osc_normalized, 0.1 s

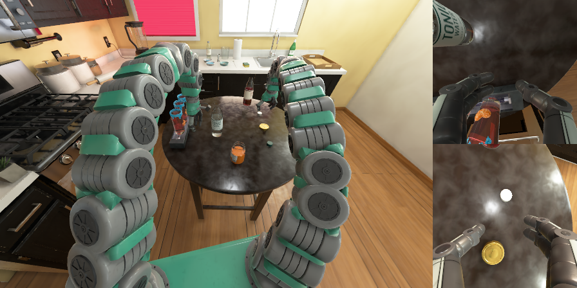R 788 -496 103, 34 -13 -93, 4 -99 15, 62, tips 0 -41 146, 12 38 147, -12 38 147. L 639 -33 133, 0 0 -100, -89 45 0, 34, tips 0 26 144, 12 -25 145, -12 -25 145. Camera 30 -16 590, 70 -14 -70, -20 -98 0

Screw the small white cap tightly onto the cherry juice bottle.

[0.107, -0.025, -0.072, 0.052, -0.057, -0.155, 0.19, 0.000, -0.020, 0.000, 0.000, -0.013, 0.000, 0.000, -0.013, 0.000, 0.000, 0.001, 0.000, 0.000, 0.000, 0.000, 0.32, 0.000, 0.000, 0.000, 0.000, 0.000, 0.000, 0.000, 0.000, 0.000]
